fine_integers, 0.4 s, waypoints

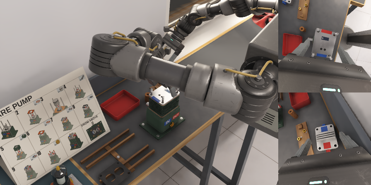R 671 -253 66, 22 68 -70, 95 -31 0, 94. L 453 52 210, -5 -37 -93, -99 16 0, 94. Camera -101 934 1128, 45 -59 -67, -79 -61 0
67111,-25321,6622,-20551,-14989,-8587,9419,45254,5197,21044,18385,-21533,3596,9378

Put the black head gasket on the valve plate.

67071,-25298,6659,-20563,-15000,-8581,9419,46011,13315,21390,18255,-21438,3722,9378
